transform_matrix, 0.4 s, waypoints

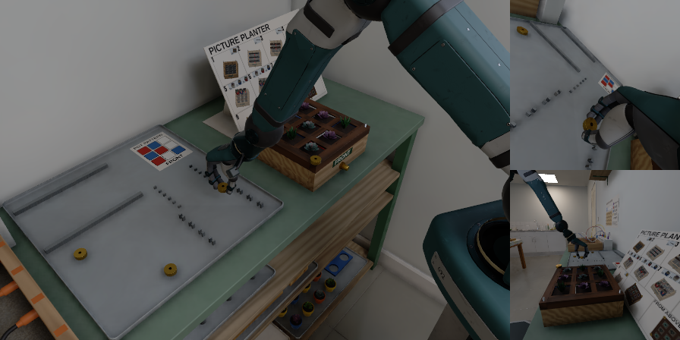R 386 -472 75, 0 1 -100, 54 -84 -1, 20, tips 15 29 124, 24 64 125, 7 63 125. Base. Camera 502 236 730, -20 -73 -65, -96 27 -1
matrix: 0.841 0.541 0.000 0.386 0.541 -0.841 0.006 -0.472 0.004 -0.005 -1.000 0.075; gripper: 0.020; thumb: 0.015 0.029 0.124; index: 0.024 0.064 0.125; middle: 0.007 0.063 0.125
base: 0.000 0.000 0.000

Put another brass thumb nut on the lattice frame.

matrix: 0.912 0.409 0.001 0.329 0.409 -0.912 0.005 -0.560 0.003 -0.004 -1.000 0.105; gripper: 0.005; thumb: 0.017 0.038 0.122; index: 0.023 0.059 0.124; middle: 0.006 0.060 0.124
base: 0.000 0.000 -0.001
